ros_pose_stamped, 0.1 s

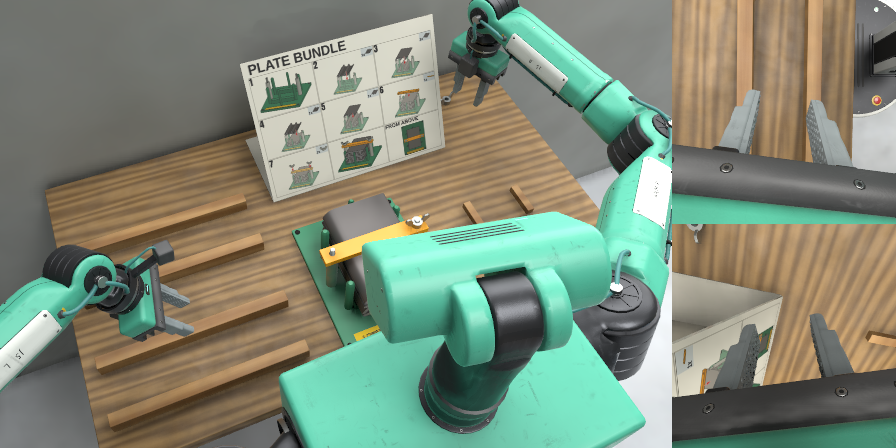R 672 -470 162, 0 2 -100, -93 -36 0, 44. L 411 232 182, -9 -49 -87, -99 17 0, 41. Base. Camera -77 217 1100, 50 -26 -83, -42 -91 3
right_pose: {position: {x: 0.6717, y: -0.4696, z: 0.1625}, orientation: {x: -0.824, y: 0.566, z: 0.007, w: 0.008}}
right_gripper: {position: 0.0439}
left_pose: {position: {x: 0.4106, y: 0.2319, z: 0.1821}, orientation: {x: 0.621, y: -0.739, z: 0.167, w: 0.198}}
left_gripper: {position: 0.0407}
base: {forward: 0.0000, left: 0.0000, turn_left: 0.000}

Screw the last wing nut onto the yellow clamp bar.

right_pose: {position: {x: 0.7065, y: -0.5047, z: 0.1615}, orientation: {x: -0.768, y: 0.641, z: 0.003, w: 0.004}}
left_pose: {position: {x: 0.4104, y: 0.2321, z: 0.1821}, orientation: {x: 0.621, y: -0.739, z: 0.168, w: 0.199}}
base: {forward: 0.0000, left: 0.0001, turn_left: 0.000}
